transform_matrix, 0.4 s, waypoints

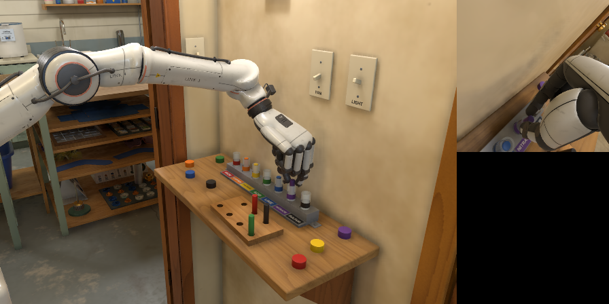R 854 -184 93, 8 0 -100, 23 -97 2, 3, tips 21 48 177, 22 82 178, 9 63 95, -14 59 84, -31 58 76. Camera 161 -786 528, 58 73 -37, 78 -62 -1
matrix: 0.969 0.233 0.083 0.854 0.234 -0.972 -0.003 -0.184 0.080 0.022 -0.997 0.093; gripper: 0.003; thumb: 0.021 0.048 0.177; index: 0.022 0.082 0.178; middle: 0.009 0.063 0.095; ring: -0.014 0.059 0.084; little: -0.031 0.058 0.076

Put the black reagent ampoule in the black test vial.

matrix: 0.969 0.233 0.083 0.847 0.234 -0.972 -0.003 -0.186 0.080 0.022 -0.997 0.112; gripper: 0.021; thumb: 0.021 0.036 0.177; index: 0.021 0.096 0.178; middle: 0.009 0.063 0.098; ring: -0.014 0.057 0.090; little: -0.031 0.057 0.080
